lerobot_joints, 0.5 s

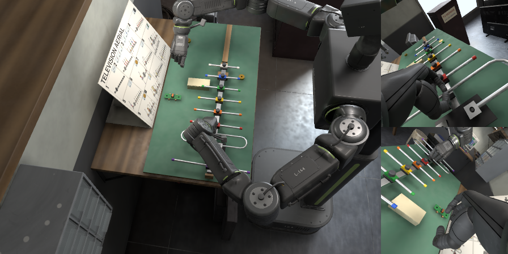R joints 87 34 -84 61 119 -75 -67, 604 -156 127, 0 0 -100, 1 100 0, 17, tips 14 19 91, 14 61 91, 5 37 63, -8 34 56, -18 33 50. L joints 81 49 -91 101 116 -62 -47, 447 119 63, -18 1 -98, 3 100 0, 0, tips 15 -32 90, 16 -44 92, 6 -38 53, -9 -36 47, -19 -35 42. Torso joints 722. Base. Camera 419 700 1122, 10 -49 -87, -99 -16 -2
{"right_j1.pos": 86.5, "right_j2.pos": 34.2, "right_j3.pos": -84.4, "right_j4.pos": 61.3, "right_j5.pos": 119.3, "right_j6.pos": -75.4, "right_j7.pos": -66.7, "right_grip.pos": 21, "right_thumb_x.pos": 13.8, "right_thumb_y.pos": 18.9, "right_thumb_z.pos": 90.6, "right_index_x.pos": 14.1, "right_index_y.pos": 60.5, "right_index_z.pos": 91.2, "right_middle_x.pos": 5.2, "right_middle_y.pos": 36.7, "right_middle_z.pos": 62.6, "right_ring_x.pos": -8.3, "right_ring_y.pos": 33.8, "right_ring_z.pos": 55.8, "right_little_x.pos": -18.0, "right_little_y.pos": 32.9, "right_little_z.pos": 50.2, "left_j1.pos": 80.9, "left_j2.pos": 49.2, "left_j3.pos": -91.4, "left_j4.pos": 100.6, "left_j5.pos": 116.5, "left_j6.pos": -62.3, "left_j7.pos": -46.8, "left_grip.pos": 0, "left_thumb_x.pos": 14.8, "left_thumb_y.pos": -31.7, "left_thumb_z.pos": 90.2, "left_index_x.pos": 15.8, "left_index_y.pos": -43.9, "left_index_z.pos": 91.6, "left_middle_x.pos": 5.7, "left_middle_y.pos": -37.6, "left_middle_z.pos": 53.2, "left_ring_x.pos": -8.9, "left_ring_y.pos": -36.0, "left_ring_z.pos": 46.7, "left_little_x.pos": -18.7, "left_little_y.pos": -35.0, "left_little_z.pos": 42.5, "t1.pos": 721.8, "forward.pos": 0.0, "left.pos": 0.0, "turn_left.pos": 0.0}

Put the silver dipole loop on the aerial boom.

{"right_j1.pos": 86.5, "right_j2.pos": 34.2, "right_j3.pos": -84.4, "right_j4.pos": 61.3, "right_j5.pos": 119.3, "right_j6.pos": -75.4, "right_j7.pos": -66.7, "right_grip.pos": 21, "right_thumb_x.pos": 13.6, "right_thumb_y.pos": 19.0, "right_thumb_z.pos": 90.2, "right_index_x.pos": 14.1, "right_index_y.pos": 60.7, "right_index_z.pos": 91.2, "right_middle_x.pos": 5.2, "right_middle_y.pos": 37.2, "right_middle_z.pos": 62.3, "right_ring_x.pos": -8.4, "right_ring_y.pos": 34.4, "right_ring_z.pos": 55.5, "right_little_x.pos": -17.6, "right_little_y.pos": 32.2, "right_little_z.pos": 49.8, "left_j1.pos": 80.3, "left_j2.pos": 49.1, "left_j3.pos": -91.5, "left_j4.pos": 100.4, "left_j5.pos": 116.2, "left_j6.pos": -61.9, "left_j7.pos": -47.1, "left_grip.pos": 1, "left_thumb_x.pos": 16.1, "left_thumb_y.pos": -43.7, "left_thumb_z.pos": 84.1, "left_index_x.pos": 18.9, "left_index_y.pos": -32.0, "left_index_z.pos": 83.4, "left_middle_x.pos": 5.7, "left_middle_y.pos": -37.7, "left_middle_z.pos": 53.9, "left_ring_x.pos": -9.1, "left_ring_y.pos": -36.1, "left_ring_z.pos": 46.6, "left_little_x.pos": -18.5, "left_little_y.pos": -35.0, "left_little_z.pos": 42.4, "t1.pos": 721.8, "forward.pos": 0.0, "left.pos": -0.1, "turn_left.pos": 0.0}
